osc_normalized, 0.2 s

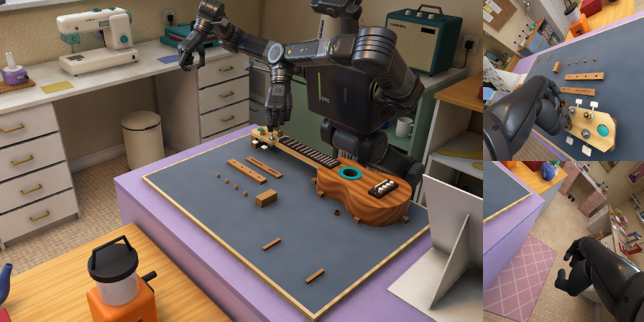R 423 -386 179, 0 0 -100, 100 0 0, 10, tips 18 29 107, 18 65 107, 6 44 74, -10 40 66, -22 39 59. L 433 33 105, 4 3 -100, -76 -64 -5, 3, tips 18 -34 106, 18 -58 108, 7 -45 63, -10 -43 56, -22 -41 51. Base. Camera 1245 871 686, -55 -66 -51, -77 64 -1

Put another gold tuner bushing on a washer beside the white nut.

[0.003, 0.002, -0.001, 0.000, 0.000, 0.000, 0.78, 0.000, 0.000, 0.000, 0.000, 0.000, 0.000, 0.000, 0.000, 0.000, 0.000, 0.000, 0.000, 0.000, 0.000, 0.000, -0.022, -0.006, -0.023, 0.000, 0.000, 0.000, 1.00, 0.000, 0.000, 0.000, 0.000, 0.000, 0.000, 0.000, 0.000, 0.000, 0.000, 0.000, 0.000, 0.000, 0.000, 0.000, 0.000, 0.000, 0.000]
